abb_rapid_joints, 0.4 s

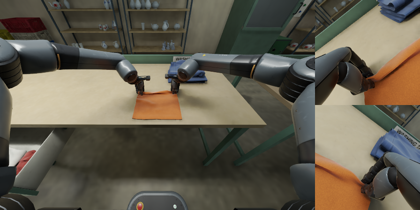R joints 96 54 -98 77 -95 46 -129, 682 -101 818, -2 9 -100, 100 0 -2, 0, tips 15 34 124, 24 49 124, 6 52 125, -13 47 121. L joints 108 53 -116 81 -87 37 -125, 669 102 819, -1 -9 -100, -100 0 1, 1, tips 16 -33 124, 24 -51 125, 6 -50 126, -13 -48 121. Torso joints 481. Base. Head 0 45. Camera 130 0 1238, 71 0 -71, 0 -100 0
T_ROB_R: MoveAbsJ [95.5,54.3,-97.9,76.7,-94.9,46.1,-129.1], vmax, fine, tool0;
T_ROB_R: g_MoveTo 0.4;
T_ROB_R: Set_thumb [15.3,33.6,123.7];
T_ROB_R: Set_index [23.6,48.9,124.4];
T_ROB_R: Set_middle [5.6,52.1,125.4];
T_ROB_R: Set_ring [-12.6,47.2,121.0];
T_ROB_L: MoveAbsJ [108.1,53.1,-116.2,80.7,-86.8,37.3,-124.9], vmax, fine, tool0;
T_ROB_L: g_MoveTo 1.2;
T_ROB_L: Set_thumb [16.4,-33.1,124.2];
T_ROB_L: Set_index [23.8,-51.2,124.9];
T_ROB_L: Set_middle [5.6,-50.4,126.0];
T_ROB_L: Set_ring [-12.6,-47.8,121.2];
Set_torso [480.5];
Set_base [0.0,0.0,0.0];
Set_head [0.1,45.1];

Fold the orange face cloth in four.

T_ROB_R: MoveAbsJ [98.4,56.6,-99.6,80.4,-95.4,46.1,-126.9], vmax, fine, tool0;
T_ROB_R: g_MoveTo 0.0;
T_ROB_R: Set_thumb [22.0,70.8,106.0];
T_ROB_R: Set_index [21.7,27.3,113.9];
T_ROB_R: Set_middle [5.6,40.0,118.2];
T_ROB_R: Set_ring [-13.0,47.1,121.0];
T_ROB_L: MoveAbsJ [110.6,55.0,-116.5,84.0,-88.5,38.0,-122.7], vmax, fine, tool0;
T_ROB_L: g_MoveTo 0.0;
T_ROB_L: Set_thumb [21.5,-71.7,105.6];
T_ROB_L: Set_index [21.9,-29.8,114.3];
T_ROB_L: Set_middle [5.6,-36.2,118.1];
T_ROB_L: Set_ring [-13.1,-47.9,121.1];
